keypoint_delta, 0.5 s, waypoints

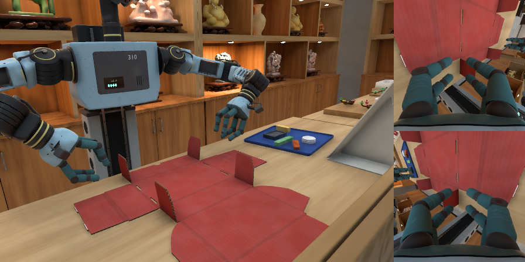R -254 255 590, 56 71 43, -56 71 -43, 24, tips 19 -20 131, 19 20 131, -19 20 131, -19 -20 131. L 82 256 843, -57 70 -43, -56 -71 -43, 24, tips 19 20 131, 19 -21 131, -19 -20 131, -19 20 131. Base. Camera 342, -1 28 96, 100 4 0

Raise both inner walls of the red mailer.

R481555417497504498502497501t500499500i500500500m500500500r500500500 L586555496497497498503503502t500500500i500499500m500499500r500500500 B500500500
